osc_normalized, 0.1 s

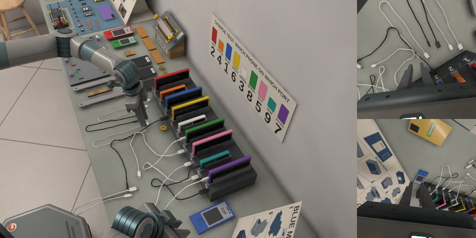R 593 -452 210, 51 14 -85, -26 96 0, 25. L 659 78 88, 14 -8 -99, 48 88 0, 25. Base. Camera 435 -801 1122, 26 60 -75, 92 -40 0

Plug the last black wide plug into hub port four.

[0.000, 0.000, 0.000, 0.000, 0.000, 0.000, 0.61, 0.025, 0.112, -0.004, 0.004, 0.009, 0.101, 0.60, 0.000, 0.000, 0.000]
